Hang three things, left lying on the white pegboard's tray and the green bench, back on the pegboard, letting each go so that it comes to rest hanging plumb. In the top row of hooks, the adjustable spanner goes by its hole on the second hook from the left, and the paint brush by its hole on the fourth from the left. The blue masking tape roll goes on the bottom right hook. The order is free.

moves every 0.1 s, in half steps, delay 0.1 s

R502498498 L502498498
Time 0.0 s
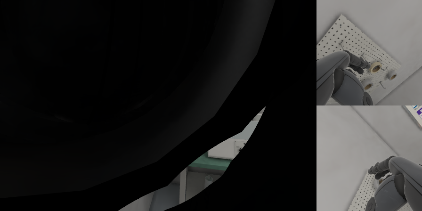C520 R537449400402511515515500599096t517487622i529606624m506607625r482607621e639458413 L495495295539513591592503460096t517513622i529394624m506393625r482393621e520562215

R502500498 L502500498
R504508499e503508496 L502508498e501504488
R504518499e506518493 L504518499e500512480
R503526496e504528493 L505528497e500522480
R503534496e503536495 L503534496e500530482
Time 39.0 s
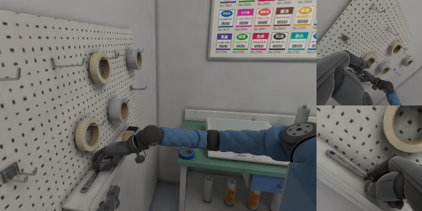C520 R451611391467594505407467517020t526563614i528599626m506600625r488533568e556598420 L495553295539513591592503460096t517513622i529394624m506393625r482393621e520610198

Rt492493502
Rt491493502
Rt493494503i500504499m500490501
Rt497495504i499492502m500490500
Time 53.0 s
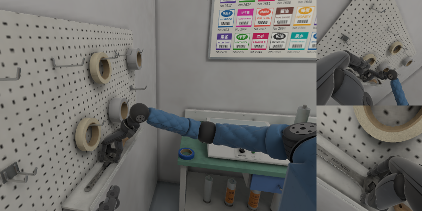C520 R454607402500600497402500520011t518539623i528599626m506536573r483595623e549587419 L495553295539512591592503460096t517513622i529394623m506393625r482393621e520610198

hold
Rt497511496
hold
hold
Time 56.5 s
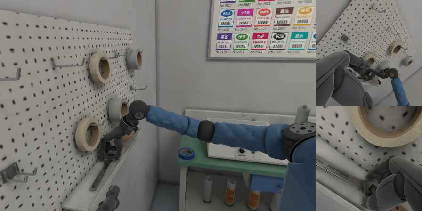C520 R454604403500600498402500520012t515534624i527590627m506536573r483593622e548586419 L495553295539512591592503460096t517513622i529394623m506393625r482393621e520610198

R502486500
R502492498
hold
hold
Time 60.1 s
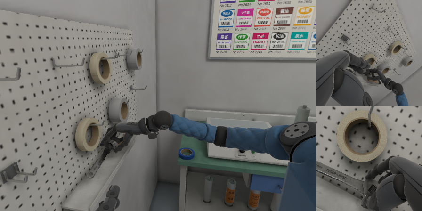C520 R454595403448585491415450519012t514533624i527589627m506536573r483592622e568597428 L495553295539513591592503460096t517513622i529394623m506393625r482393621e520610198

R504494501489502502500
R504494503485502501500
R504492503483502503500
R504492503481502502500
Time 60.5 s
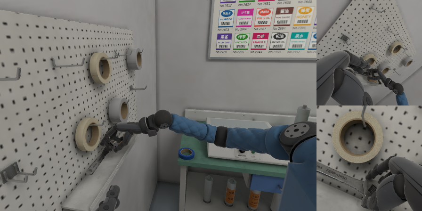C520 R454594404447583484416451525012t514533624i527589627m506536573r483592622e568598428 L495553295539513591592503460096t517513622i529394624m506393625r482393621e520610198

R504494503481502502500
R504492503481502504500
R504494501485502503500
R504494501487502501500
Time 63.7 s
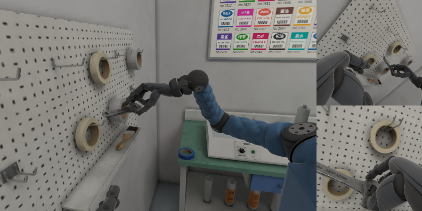C520 R481549397440578484428455553012t514533624i527589627m506536573r483592622e563578431 L495553295539512591592503460096t517513622i529394624m506393625r482393621e520610198

R513422486500508500500
R515424487500508500500
R515424487500508502500
R515424487500508502500e482430486
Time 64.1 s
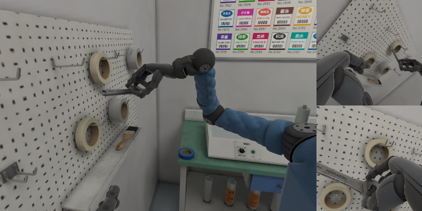C520 R483533394439579488431456558012t514533624i527589627m506536573r483592622e554566427 L495553295539512591592503460096t517513622i529394623m506393625r482393621e520610198

R513424488500510502500e498422491
R508424491500508502500e504422491
R497434493500506502500e494440482
R488444498e486460479
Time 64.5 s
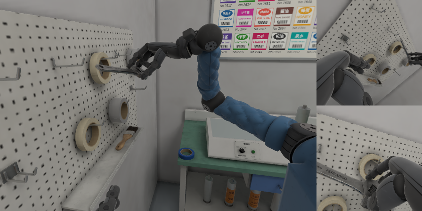C520 R485517392438578492435456562012t514533624i527589627m506536573r483592622e554550424 L495553295539512591592503460096t517513622i529394624m506393625r482393621e520610198

R481456502
R481466504
R485474505
R491480502
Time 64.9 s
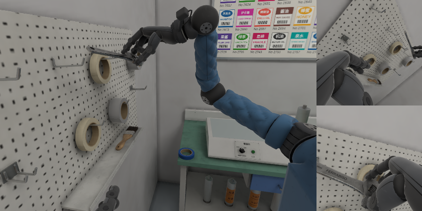C520 R480509393438578492436456562012t514533624i527589627m506536573r483592622e551545420 L495553295539512591592503460096t517513622i529394623m506393625r482393621e520610198

R498488500
R502494498
hold
hold
hold
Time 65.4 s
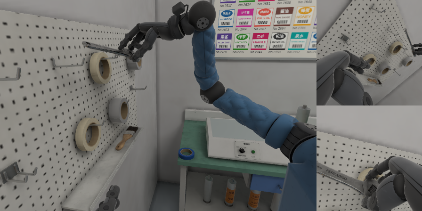C520 R479507393438578492436455562012t514533624i527589627m506536573r483592622e551544420 L495553295539512591592503460096t517513622i529394624m506393625r482393621e520610198

R500506502
R495516503500500500500
R493520503
R493518503
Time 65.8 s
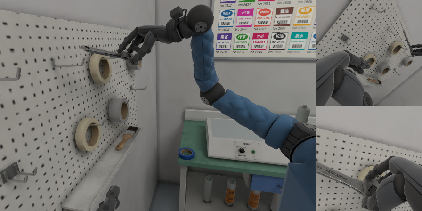C520 R477511394438578492436455562012t514533624i527589627m506536573r483592622e551547420 L495553295539513591592503460096t517513622i529394624m506393625r482393621e520610198

R496512501
R498506500
R500504500
R500504500
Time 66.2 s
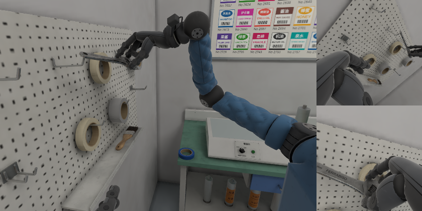C520 R476514394438578492436455562012t514533624i527589627m506536573r483592622e551549421 L495553295539512591592503460096t517513622i529394624m506393625r482393621e520610198

R500504500
R500504500
R500502500
R500502500
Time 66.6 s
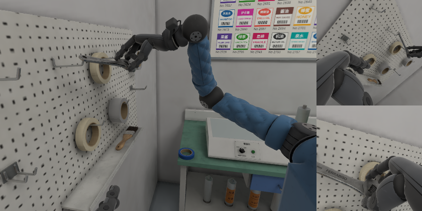C520 R475515394438578492436455562012t514533624i527589627m506536573r483592622e551550421 L495553295539513591592503460096t517513622i529394624m506393625r482393621e520610198

R500504500
R500504500
R500504500
R500502500
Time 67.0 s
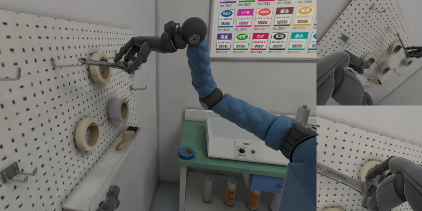C520 R474517395438578492436455562012t514533624i527589627m506536573r483592622e551551422 L495553295539513591592503460096t517513622i529394623m506393625r482393621e520610198

R502500498
hold
hold
hold
R502498498501502504500
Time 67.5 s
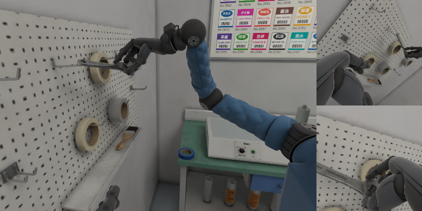C520 R474518395438578492436455562012t514533624i527589627m506536573r483592622e551552422 L495553295539512591592503460096t517513622i529394624m506393625r482393621e520610198

R502504498500502508500
R502510498501502515500
R500512498500502518500
R498516498501504523500
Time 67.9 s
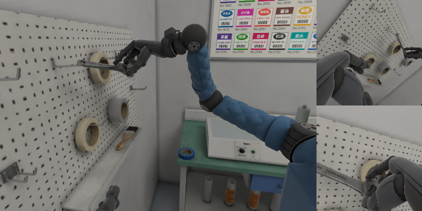C520 R473520395432573494441450563012t514533624i527589627m506536573r483592622e552557424 L495553295539512591592503460096t517513622i529394623m506393625r482393621e520610198

R498520498503504525500e519540518
R496522497502504527500e521540519
R495522497500504529500
R493522494500504529500
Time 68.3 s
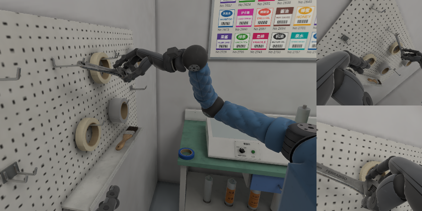C520 R471524394419559497453439564012t514533624i527589627m506536573r483592622e556566428 L495553295539513591592503460096t517513622i529394623m506393625r482393621e520610198

R493524494498504528500
R491524494496506528500
R489524494496506528500
R486524491494506529500
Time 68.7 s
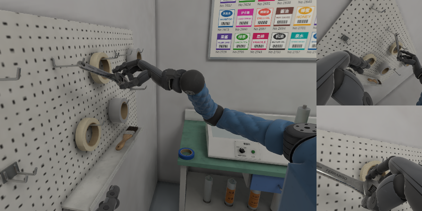C520 R468530393409540500470432566012t514533624i527588627m506536573r483592622e557576428 L495553295539513591592503460096t517513622i529394623m506393625r482393621e520610198

R484524490494506529500
R481524492494504529500
R483522492492504529500
R491520486488506520500e481532475
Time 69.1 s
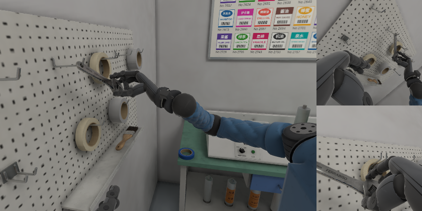C520 R464535392402519502487430571012t514533624i527588627m506536573r483592622e555587425 L495553295539513591592503460096t517513622i529394624m506393625r482393621e520610198

R496518479479508510500e471520471
R500518473476508505500e465520464
R500518471474506505500
R498516469474508507500
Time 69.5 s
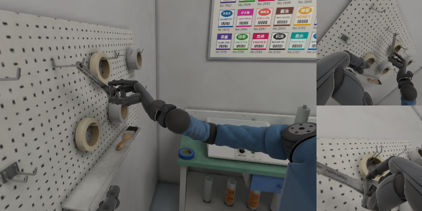C520 R462540387401512505497442581012t514533624i527588627m506536573r483592622e549591417 L495553295539512591592503460096t517513622i529394623m506393625r482393621e520610198

R498516469474508507500
R497514467472508506500
R497512467472508506500
R495510464472508504500e466508448
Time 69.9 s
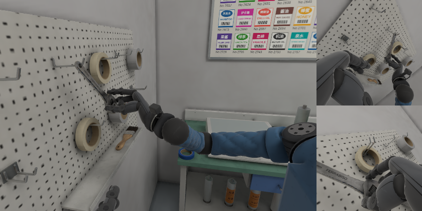C520 R461544380401509509504460592012t514533624i527588627m506536573r483593622e540596405 L495553295539512591592503460096t517513622i529394623m506393625r482393621e520610198

R495510466472508504500
R495506466474506507500
R495506466476506507500
R492504470478506508500
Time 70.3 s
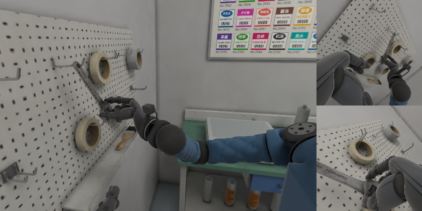C520 R459546373401507512511480597012t514533624i527588627m506536573r483593622e534597393 L495553295539512591592503460096t517513622i529394624m506393625r482393621e520610198

R487504473478506510500
R483506476481506514500
R479506481486504519500e492504470
R476506487489502522500e496504481
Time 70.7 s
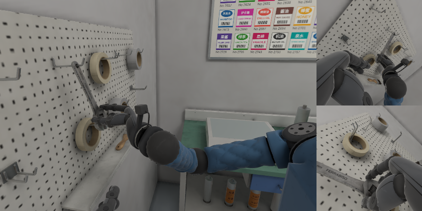C520 R455548367401500516516497599012t514533624i527588627m506536573r483592622e531598383 L495553295539512591592503460096t517513622i529394623m506393625r482393621e520610198

R475506493493502521500
R478504495496500520500
R482502498498500518500
R487500501501500513500
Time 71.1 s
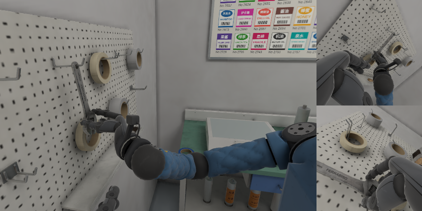C520 R449549365403485518517505598012t514533624i527588627m506536573r483592622e530600380 L495553295539512591592503460096t517513622i529394623m506393625r482393621e520610198

R493500503502500509500
R497498504
R502498502
hold
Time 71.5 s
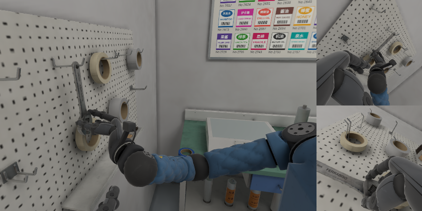C520 R447549365404480518517505598012t515533624i527589627m506536573r483592622e531600380 L495553295539512591592503460096t517513622i529394623m506393625r482393621e520610198

hold
Rt503494500i500502500r499507500
Rt505487500i499495501r499510499
Rt507488499r499512498
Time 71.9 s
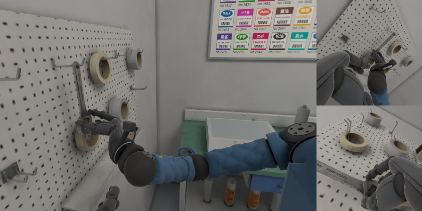C520 R447550365404480518517505598017t517529624i527589628m506536573r483598622e531600380 L495553295539512591592503460096t517513622i529394624m506393625r482393621e520610198

Rt503490499i500496501r499507499
Rt498501500i501508499r500503500
Rt496506500i501513498r500500501
Rt497507500i501513497r500499501
